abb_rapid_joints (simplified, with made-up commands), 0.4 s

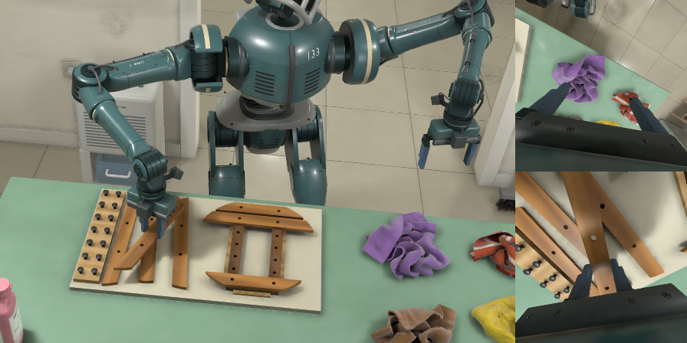R joints 103 71 -111 101 -88 81 -114, 437 -389 863, 0 0 -100, 60 80 0, 34. L joints -30 129 32 100 122 -80 28, 438 338 1018, 0 0 -100, 0 100 0, 110. Torso joints 324. Base. Camera 1766 -457 2218, -73 18 -66, 18 98 6
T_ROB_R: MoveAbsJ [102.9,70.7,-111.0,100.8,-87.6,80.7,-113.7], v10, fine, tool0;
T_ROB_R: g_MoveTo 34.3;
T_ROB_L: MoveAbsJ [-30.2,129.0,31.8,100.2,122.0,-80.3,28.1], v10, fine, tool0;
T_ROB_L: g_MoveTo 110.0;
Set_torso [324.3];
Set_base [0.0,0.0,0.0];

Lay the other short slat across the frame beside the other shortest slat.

T_ROB_R: MoveAbsJ [102.6,59.8,-111.7,97.9,-85.1,78.4,-88.7], v200, fine, tool0;
T_ROB_R: g_MoveTo 21.3;
Set_base [0.0,-0.1,0.0];
